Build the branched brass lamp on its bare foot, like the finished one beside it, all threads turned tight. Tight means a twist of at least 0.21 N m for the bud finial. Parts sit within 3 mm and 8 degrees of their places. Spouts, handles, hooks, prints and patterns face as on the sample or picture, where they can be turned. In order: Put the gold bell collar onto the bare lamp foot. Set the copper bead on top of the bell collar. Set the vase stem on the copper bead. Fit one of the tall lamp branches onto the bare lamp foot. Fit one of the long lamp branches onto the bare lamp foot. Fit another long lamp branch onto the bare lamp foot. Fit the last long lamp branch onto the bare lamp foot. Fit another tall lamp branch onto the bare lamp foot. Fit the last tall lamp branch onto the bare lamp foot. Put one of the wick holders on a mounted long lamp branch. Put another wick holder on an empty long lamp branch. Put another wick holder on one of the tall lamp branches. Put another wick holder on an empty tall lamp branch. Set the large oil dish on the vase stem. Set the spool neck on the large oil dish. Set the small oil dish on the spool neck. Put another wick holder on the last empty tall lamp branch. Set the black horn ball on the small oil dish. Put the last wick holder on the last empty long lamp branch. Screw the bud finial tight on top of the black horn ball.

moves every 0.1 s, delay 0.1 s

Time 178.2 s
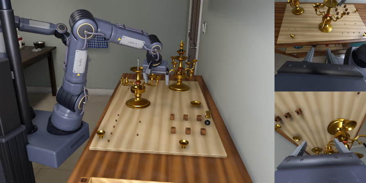C521 R524600539514589544405500530088e448523479 L427588596566573483476500403042e318527574

R545523476506514497470
R545521477506514496500
R545521479506514496500
R547522481506514496500
R549522487506514495500
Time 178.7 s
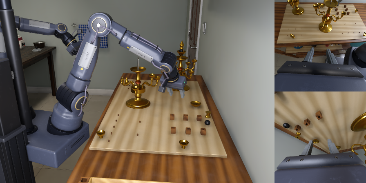C521 R549613527531582548416500554050e461525504 L427588596566573484476500403042e318527574

R550521492506514495500
R549520496505514495500
R547519498505514495500
R539515499505513495500
R531511499505512495500e518519509
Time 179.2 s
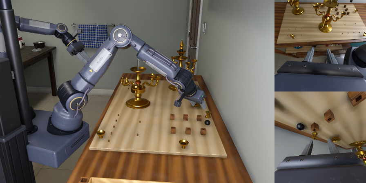C521 R576625523549575545433500574050e481539516 L427588596566573483476500403042e318527574

R518505500503508497500
R507501501502504498500
R501499501
hold
hold
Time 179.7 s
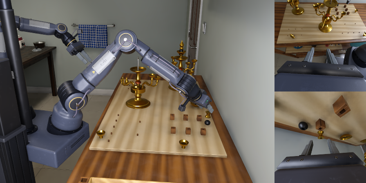C521 R583627523557571542440500580050e486545518 L427588595566573483476500403042e318527574

hold
hold
R498498501
hold
hold
R499498500
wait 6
R506508505
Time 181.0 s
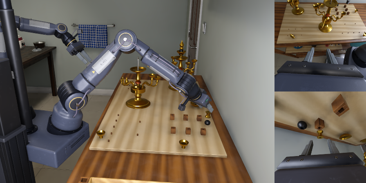C521 R583627523557571542440500580050e486545518 L427588596566573483476500403042e318527574

R512516510
R513517511
R510512508
R505506504
R501502502
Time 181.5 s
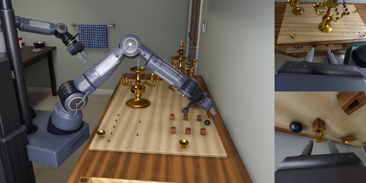C521 R588634527557571542440500580050e490551521 L427588596566573483476500403042e318527574

hold
R499499500
R499499499500500500460
R499499499500500500460
R499498499500500500460
R499498499500500500460
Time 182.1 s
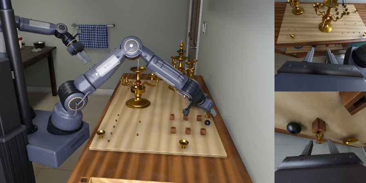C521 R589635528557571542440500580048e491552521 L427588596566573483476500403042e318527574

R499498500500500500466
hold
R498496500
R495486501500499500500
R490474503500498500500
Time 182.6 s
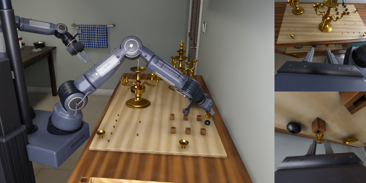C521 R589634528556571542440500580027e491552521 L427588596566573483476500403042e318527574

R478467507500495500500
R467467512500492499500
R460468515500490500500
R457469516500489500500
R455468517500488500500
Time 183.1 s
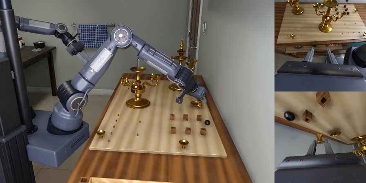C521 R576619533552571548432500574027e479538517 L427588596566573483475500403042e318527574

R454468517500488500500
R454468517500488501500
R455469517500489501500
R455469516500489500500
R455469516500488500500
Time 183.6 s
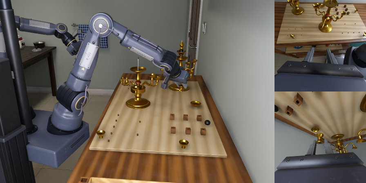C521 R550601543540571558417500556027e456523497 L427588596566573483475500403042e318527574

R455468517500488501500
R455469517500489501500
R455468516500489500500
R454467516500488500500
R455468516500488500500
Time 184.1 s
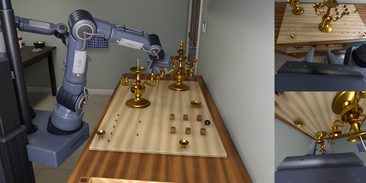C521 R529586551528571565408500540027e447524475 L427588596566573483475500403042e318527574

R455469516500489500500
R456470515500489500500e492507480
R458472514501488500500
R466477512501489500500
R474482509500491500500
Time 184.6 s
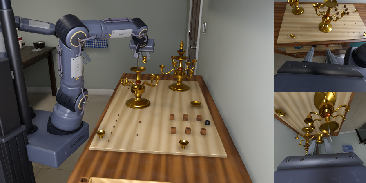C521 R505570559514571569402500519027e441527464 L427588596566573483475500403042e318527574

R484489505500493500500
R492494502
hold
hold
hold
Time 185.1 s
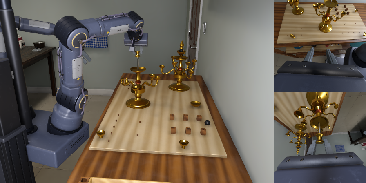C521 R498565562507571570400500510027e441528463 L427588596566573483476500403042e318527574

hold
hold
R499500498
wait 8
R500500508
R501500516
R501500518
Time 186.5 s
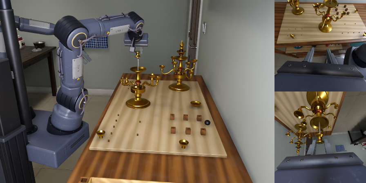C521 R498566563507571570400500510027e442527464 L427588595566573483476500403042e318527574

R501501515
R500502508
R499504503
R499507500
R499510499
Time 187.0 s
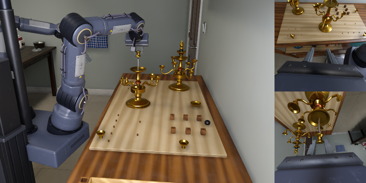C521 R499567570507571570400500510027e444526469 L427588596566573483476500403042e318527574

R499518499
R499525499
R499530499
R499528499
R499523499
